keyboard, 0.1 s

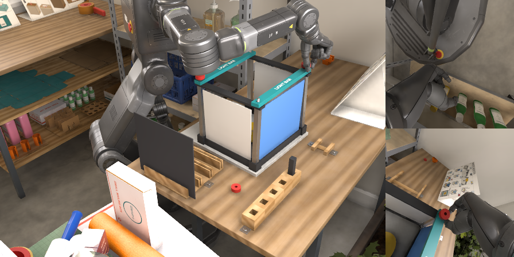R 341 561 1159, 0 100 0, 72 0 69, 3, tips 13 34 123, 16 61 125, 7 44 66, -10 41 59, -21 41 53. L -216 1240 1802, -10 68 73, -30 -72 63, 27, tips 15 -17 124, 15 -76 126, 7 -44 74, -10 -40 66, -21 -39 59. Base. Camera 1629, -3 56 83, 100 5 0

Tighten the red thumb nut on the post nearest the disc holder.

R> d2 r1 s2 x3 L> x1
